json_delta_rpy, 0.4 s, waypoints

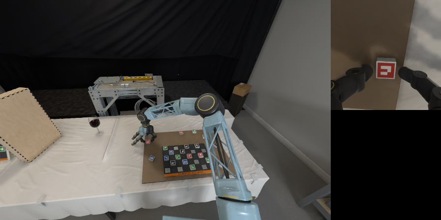R 690 413 785, -1 0 -100, -21 98 0, 42, tips 0 -34 176, 30 122 160, 0 31 178, -30 125 157. Base. Head 5 35. Camera 28 211 1584, 81 6 -58, 8 -100 0

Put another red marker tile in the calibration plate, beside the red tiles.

{"arm": {"position": {"x": 0.1, "y": 0.2, "z": -7.2}, "rotation": {"roll": 0.1, "pitch": -0.1, "yaw": 0.0}, "grip": 0.11, "thumb": {"thumb_x": 0.0, "thumb_y": 8.8, "thumb_z": 0.0}, "index": {"index_x": 0.0, "index_y": 3.9, "index_z": -3.9}, "middle": {"middle_x": 0.0, "middle_y": -7.2, "middle_z": 0.0}, "ring": {"ring_x": 0.0, "ring_y": -0.2, "ring_z": 0.8}}}
